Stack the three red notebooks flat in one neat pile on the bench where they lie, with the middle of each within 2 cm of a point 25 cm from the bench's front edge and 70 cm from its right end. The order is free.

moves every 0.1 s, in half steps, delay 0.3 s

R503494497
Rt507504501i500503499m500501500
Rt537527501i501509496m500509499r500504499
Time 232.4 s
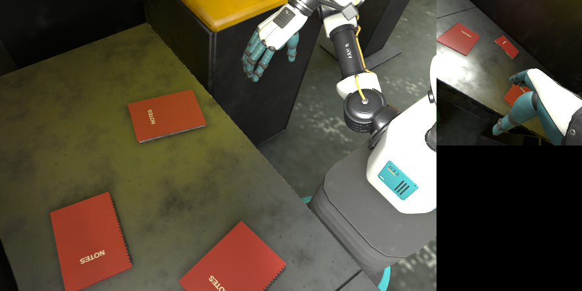C556 R539643402500600500417500444096t515488623i521606624m504606625r487607622l472604602e591645470

Rt557557487i503525486m500522495r499513495l497504497
Rt549581466i505530479m500538483r497528485l494509493
Rt509586453i504527478m500535480r496530480l490516486
Rt485559465i503515485m501521484l491516485
Rm501508492r498510491l494510489
Rt488509496m500503497r499505495
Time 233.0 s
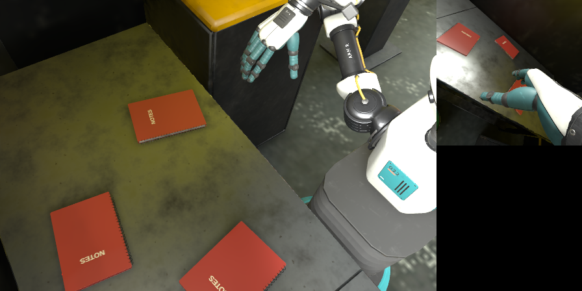C556 R539643402500600500417500444072t574542611i524628612m504631619r486622616l469607601e591645470

R501496496t492504499m500503496l499503496
R483500487500498500500l499503497
R457506475500494500500
R436516463502492501500t500501499l499502497
R425524458502492501500l499502497
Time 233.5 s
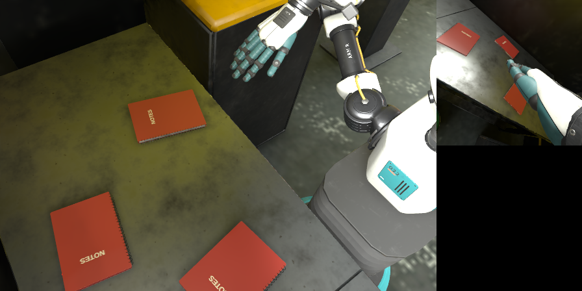C556 R539643402500600500417500444030t558602576i526640601m504653603r483645598l461620589e590645470

R421532455500492500500l500500499
R418540453498490501500t500501499
R414552450498490501500t501500499
R411566447499490502500t499500500
R414578444499490504500t498501500
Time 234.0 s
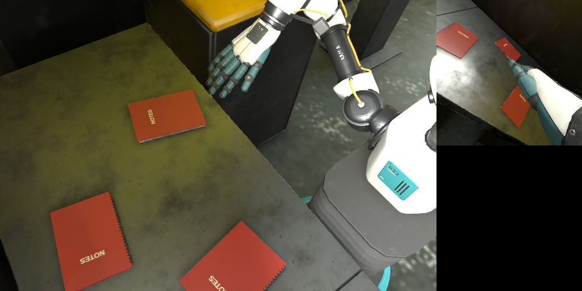C556 R523649394501600501421501439028t556603575i527640601m504654602r483645597l460623585e578644466

R418586443496490507500t499500500
R423598443493488509500
R431606443491488508500e448558479
R444608440491488510500e471534485
R458602442490490512500
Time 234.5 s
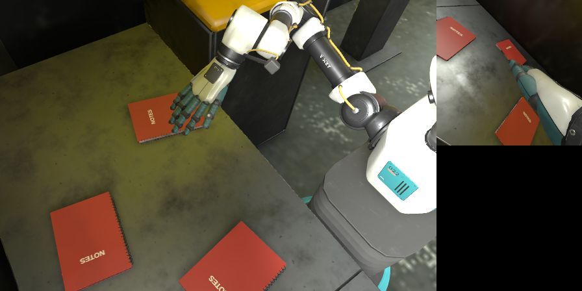C556 R501668381500600499427499432028t555604574i527640601m504654602r483645597l460622585e560651460

R473594442487490515500
R483578443485492516500
R492562441482492518500i500503496
R500544444482492518500
R507526446480492519500
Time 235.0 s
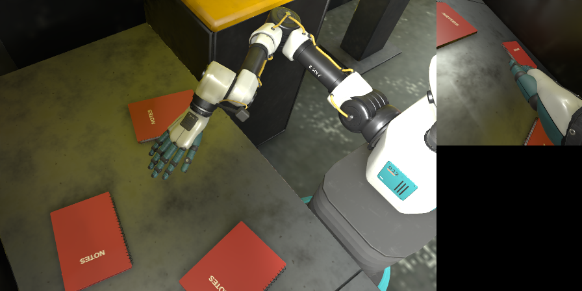C556 R487696367493599491434488426028t555604574i527640601m504654602r483645597l460622585e552660456

R512510449480494519500
R516498452480496517500
R516488459483496516500
R515480463484496514500
R514474466484496514500
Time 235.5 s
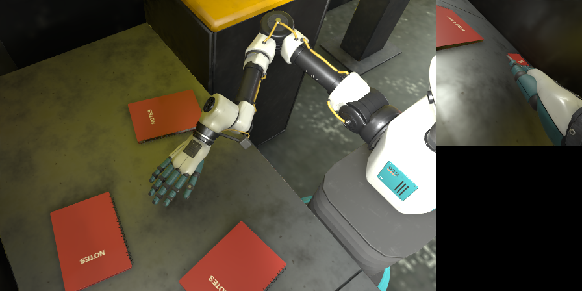C556 R486707353479594474442467425028t555604574i526640601m504654602r483645597l460622585e549660454

R515472469484496512500
R518470474486498513500
R517472478487498511500
R510480486
hold
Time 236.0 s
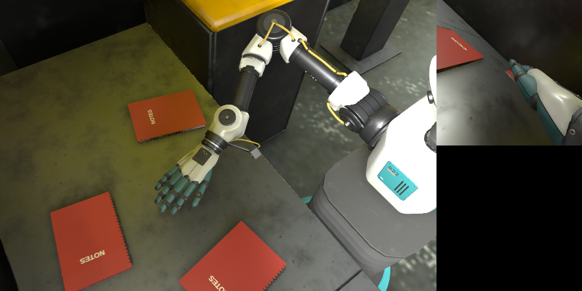C556 R489702343468586460450449430028t555604574i526640601m504654602r483645597l460622585e547656451

hold
hold
hold
R502494501
R495486505497504503500
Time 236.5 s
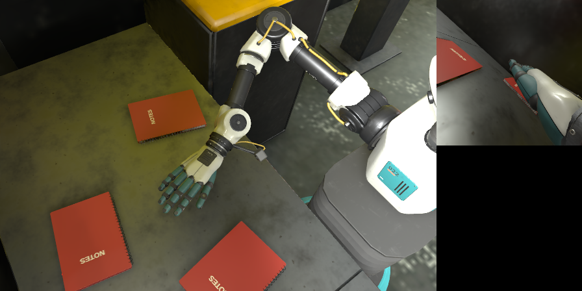C556 R491699340465582455453443433028t555604574i526640601m504654602r483645597l460622585e547653450

R482470513491510510500
R469458522488518513500
R470460525488518511500
R480474517494512507500
R493488509497506503500
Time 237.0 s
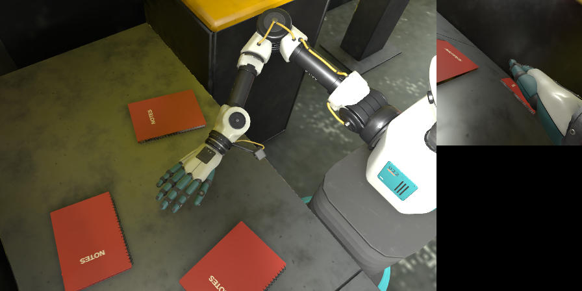C556 R488696341461580454453440436028t555604574i526640601m504654602r483645597l460622585e548657452

R500494500
R502496499
hold
hold
R502496501
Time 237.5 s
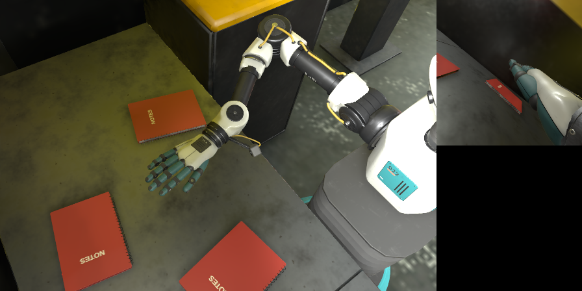C556 R483691345453575453450434444028t555604574i526640601m504654602r483645597l460622585e549663454

R496496505500504500500
R490496514498510499500
R485500523499514498500
R485506529499514496500
R488512526502512494500
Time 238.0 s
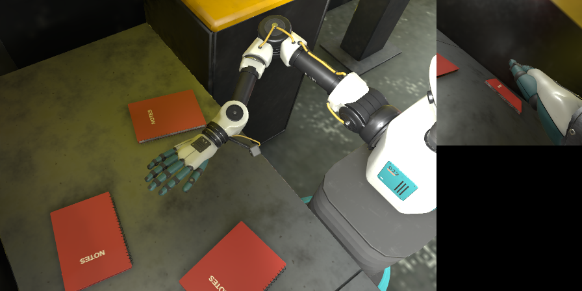C556 R483691346452575454450434444028t555604574i526640601m504654602r483645597l460622585e549664454

R494516521502510492500
R499512512504506495500
hold
hold
hold
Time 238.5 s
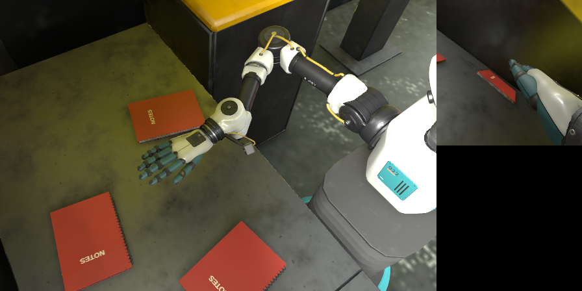C556 R479694352451577459441436451028t555604574i526640601m504654602r483645597l460622585e552675456

hold
hold
R503494497
R505494497
hold
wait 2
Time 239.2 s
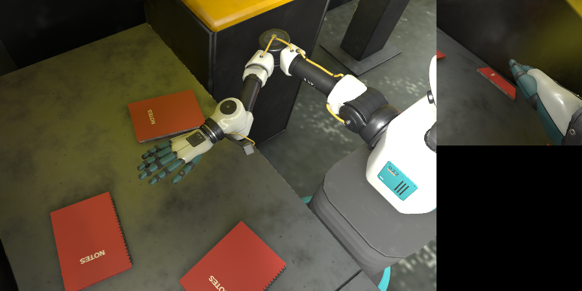C556 R479694353451578461440437451028t555604574i526640601m504654602r483645597l460622585e552677457

R505502495501498498500
R513512491504494495500
R518518488506492493500
R515512490505494495500
hold
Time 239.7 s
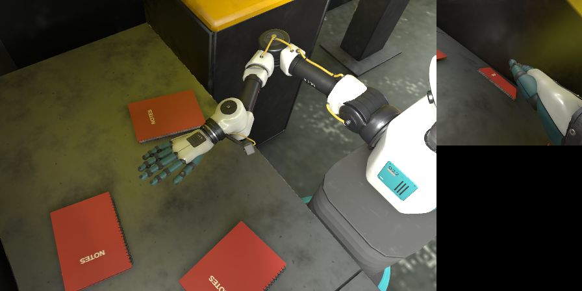C556 R479695353453579460440438450028t555604574i526641601m504654602r483645597l460622585e552677457

hold
hold
hold
R499496504500502500500
R495494509500504500500
R495494511499506502500
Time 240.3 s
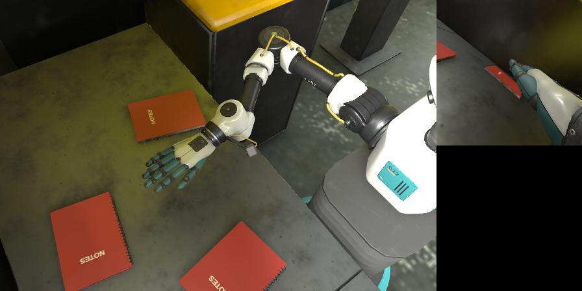C556 R482698351456581461440442446028t555604574i526641601m504654602r483645597l460622585e551674456

R498494508
R501496504500502500500
hold
hold
hold
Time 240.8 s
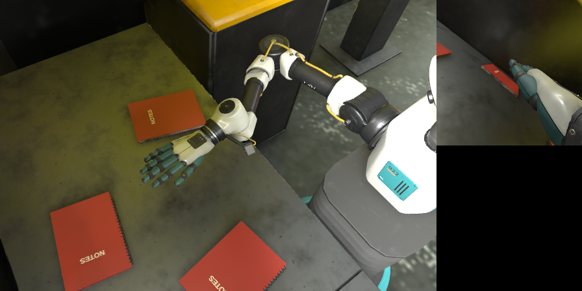C556 R480697354455581462438441448029t555604574i526641601m504654602r483645597l460622585e553682456

R504498495
R507500491500498500500
R513502485502492499500
R515504484503490497500
R512502487i500503496
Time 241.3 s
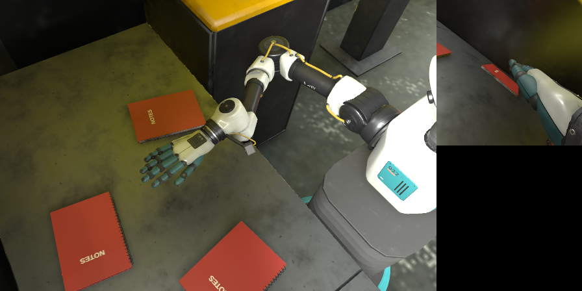C556 R480697353455581463438441448029t555604574i526641600m504654602r483645597l460622585e553683456

R507500491
R503498497
hold
hold
hold
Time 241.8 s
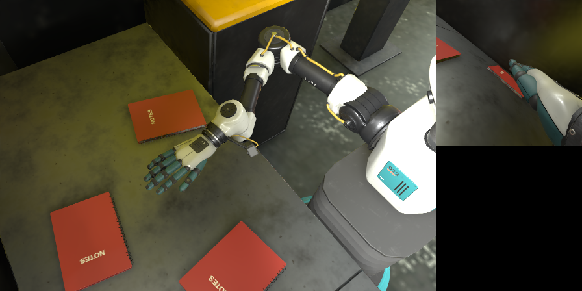C556 R483699351458582462440443444029t555604574i526641600m504654602r483645597l460622585e551674456

R502494501
R496492505499504502500
R493490510499506504500
R493492510499506502500
R498494506499504502500
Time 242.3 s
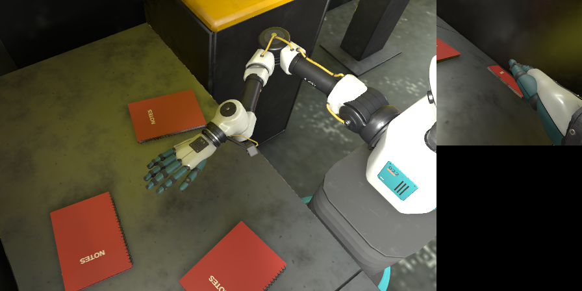C556 R483698351458582461440443444029t555604574i526641600m504654602r483645597l460622585e552675456

hold
R502496499
R502496499500500500500
hold
hold
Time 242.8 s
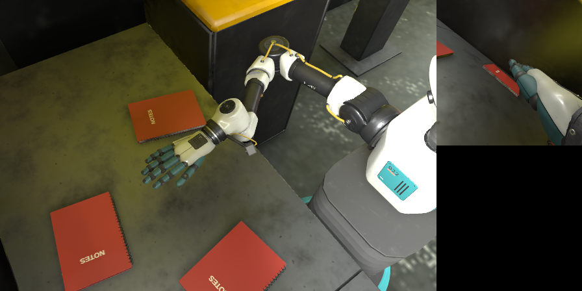C556 R481698353455581463438442447029t555604574i526641600m504654602r483645597l460622585e553683456

R503498497
R505498495
R505500495502498499500
hold
R502496499500500500500
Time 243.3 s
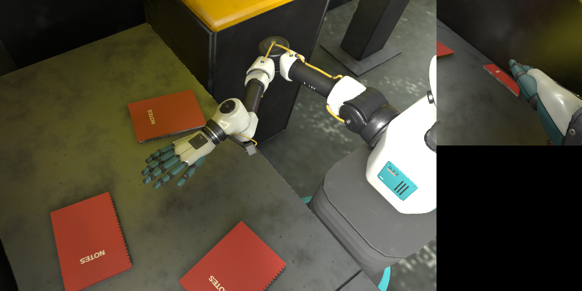C556 R481698353455581463438442447029t555604574i526641600m504654602r483645597l460622585e553684456

hold
hold
R484492512501506498500
R469488527501512496500e499562483
R466490532504516495500e497566480
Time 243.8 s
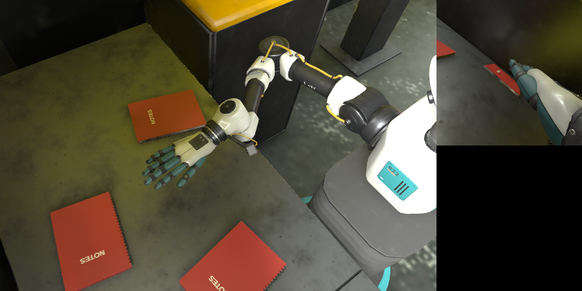C556 R482698353456582463438442447029t555604574i526641600m504654602r483645597l460622585e553683456

R471494529505514491500e494532486
R478498527506510485500e490502493
R488500519507504481500i501503496e490518485
R509508498510490478500e487544467
R530514475511474476500
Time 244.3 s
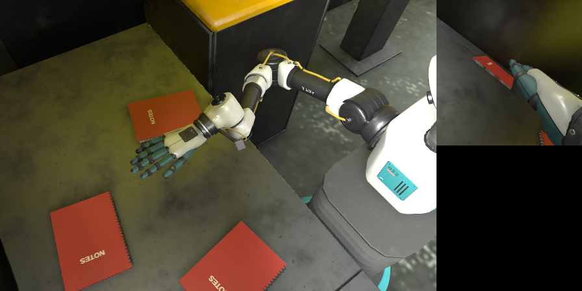C556 R474697360458585469430448452029t555604574i526641600m504654602r483645597l460622585e552692454

R556512451510458478500
R578506437509444484500
R599498431505434491500
R610494430502430494500
R607490437498432499500
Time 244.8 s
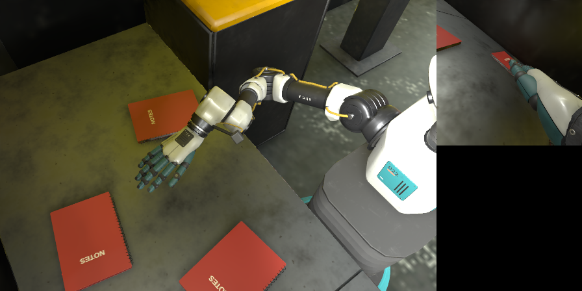C556 R482701356481594471433466433029t555604574i527641600m504654602r483645597l460622585e548702445

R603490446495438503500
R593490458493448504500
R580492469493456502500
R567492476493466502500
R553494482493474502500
